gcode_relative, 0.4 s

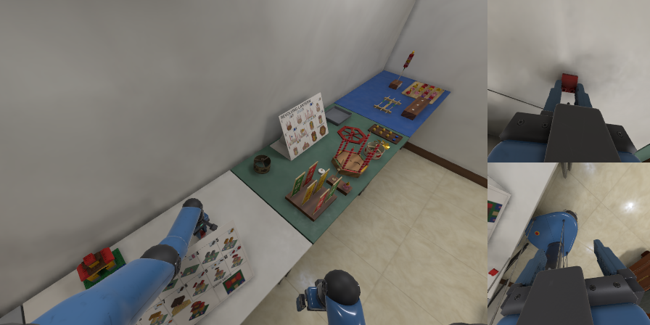R 231 -222 218, 0 0 -100, -3 -100 0, 94. L 553 201 31, 0 0 -100, 79 -61 0, 28. Base. Camera 109 0 992, 68 0 -73, 0 -100 0

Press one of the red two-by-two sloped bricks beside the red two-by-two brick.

T2 G91 G1 X0.0 Y0.0 Z0.0 A0.0 B0.0 C0.0 S0.4
